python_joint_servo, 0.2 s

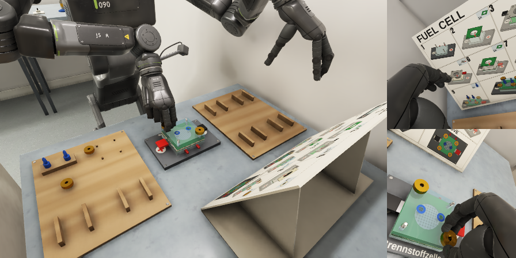R joints 80 21 -102 109 39 -87 107, 447 -30 59, 0 2 -100, 98 -21 0, 15, tips 9 32 124, 25 59 124, 8 65 126, -10 41 58, -21 40 53. L joints 66 23 -37 82 25 -100 44, 618 225 235, 0 -1 -100, -94 -33 0, 96, tips 15 12 123, 21 -106 124, 4 -106 125, -13 -107 122, -28 -105 102. Torso joints 356. Base. Camera 889 -249 446, -63 45 -64, 56 83 3
right.servo_j([1.396, 0.373, -1.772, 1.900, 0.684, -1.523, 1.862])
right.gripper.move(0.015)
right.move_thumb(0.009, 0.032, 0.124)
right.move_index(0.025, 0.059, 0.124)
right.move_middle(0.008, 0.065, 0.126)
right.move_ring(-0.010, 0.041, 0.058)
right.move_little(-0.021, 0.040, 0.053)
left.servo_j([1.157, 0.407, -0.645, 1.424, 0.442, -1.749, 0.768])
left.gripper.move(0.096)
left.move_thumb(0.015, 0.012, 0.123)
left.move_index(0.021, -0.106, 0.124)
left.move_middle(0.004, -0.106, 0.125)
left.move_ring(-0.013, -0.107, 0.122)
left.move_little(-0.028, -0.105, 0.102)
torso.move(0.356)
base.move(0.000, 0.000, 0.000)

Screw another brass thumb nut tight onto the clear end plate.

right.servo_j([1.397, 0.375, -1.772, 1.897, 0.691, -1.528, 1.858])
right.gripper.move(0.000)
right.move_thumb(0.013, 0.040, 0.122)
right.move_index(0.024, 0.056, 0.123)
right.move_middle(0.007, 0.059, 0.124)
right.move_ring(-0.010, 0.040, 0.058)
right.move_little(-0.020, 0.040, 0.053)
left.move_ring(-0.013, -0.106, 0.122)
